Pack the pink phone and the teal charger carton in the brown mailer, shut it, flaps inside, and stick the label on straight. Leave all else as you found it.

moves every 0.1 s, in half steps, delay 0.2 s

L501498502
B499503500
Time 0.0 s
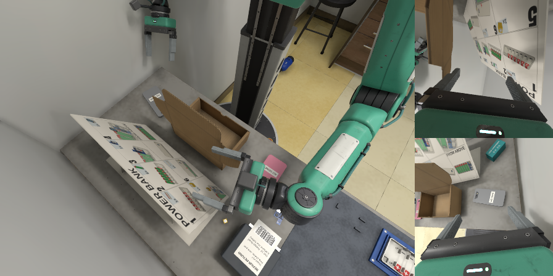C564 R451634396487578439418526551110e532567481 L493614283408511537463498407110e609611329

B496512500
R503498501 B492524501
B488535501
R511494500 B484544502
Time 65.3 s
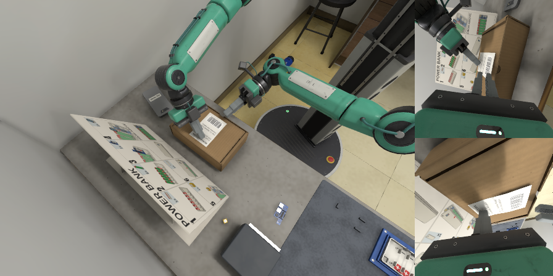C564 R491651322536581455578500562000e523587422 L512645343424534445522594527009e612605304

R525480526 L559444515e523504483
R531500535 L550452509500500500540
R525518526 L539460505500500500537
R514522516 L532466499498498501540
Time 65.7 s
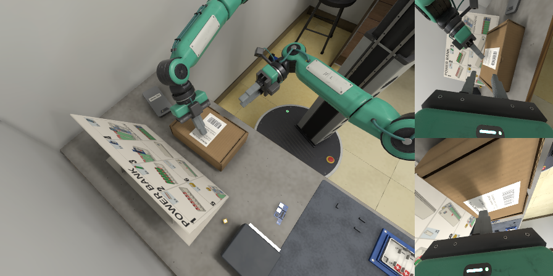C564 R493648325536582455578500562000e523588428 L525635348423533445522594526037e617606300

R511500510 L530468498498498501536
R515476515 L526472499
R526480528 L518482501
R531498536
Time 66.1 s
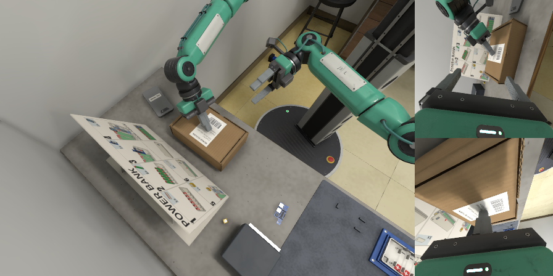C564 R497650330536582455578500562000e525590433 L532627348423533445522594526110e621607298

R526518528e508506527
R515526513
R506518504
hold
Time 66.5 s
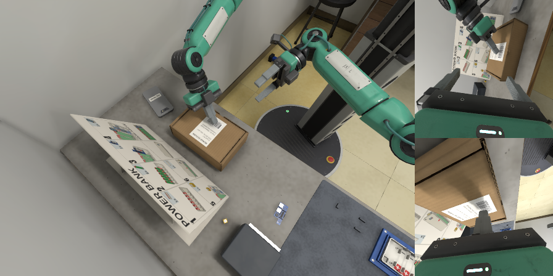C564 R502650336536582455578500562000e527591442 L534625349424533445522594526110e621607297

hold
hold
R500486504
R495462513503500501524
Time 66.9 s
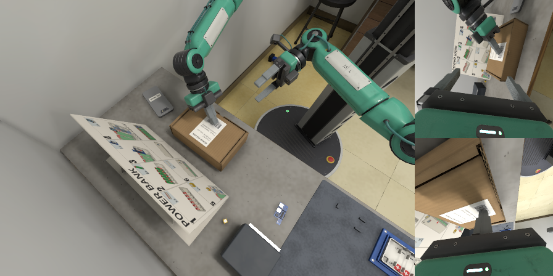C564 R502651336536581454578500562000e527592442 L534625348424533445522594526110e621607298

R483440531
R474434555500500500540
R466434576499500498537
R464440586500498500540
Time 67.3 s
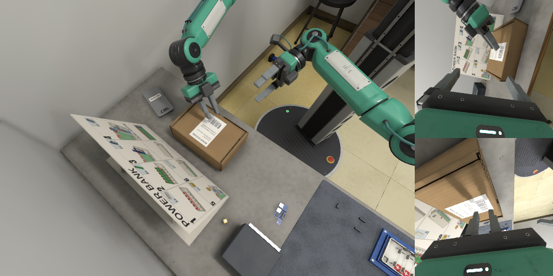C564 R499643341535582455578500562033e525589446 L534625348424533445522594526110e621607298

R463442589500498500534
R464446586500500500530
R472456569
R482468549
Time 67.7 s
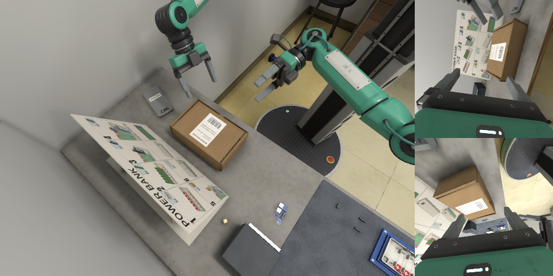C564 R491630360536582455578500562103e522583461 L534625349424533445522594526110e621607297

R493482523
R499494507
hold
hold
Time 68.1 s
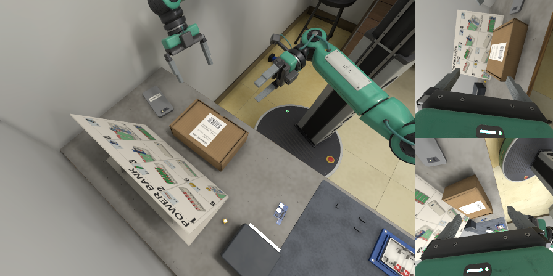C564 R487625369536582455578500562110e522578469 L534625348424533445522594526110e621607297

hold
hold
hold
hold
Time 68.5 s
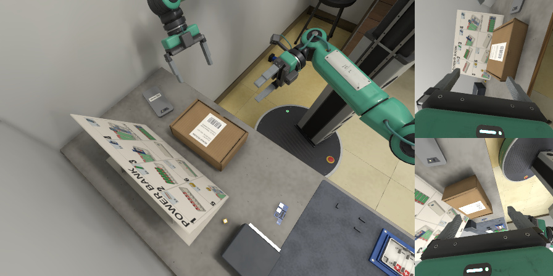C564 R487625369536582455578500562110e522578469 L534625348424533445522594526110e621607297

hold
hold
hold
hold
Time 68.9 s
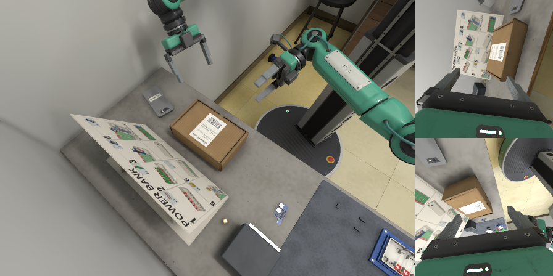C564 R487625369536582455578500562110e522578469 L534625348424533445522594526110e621607297

done
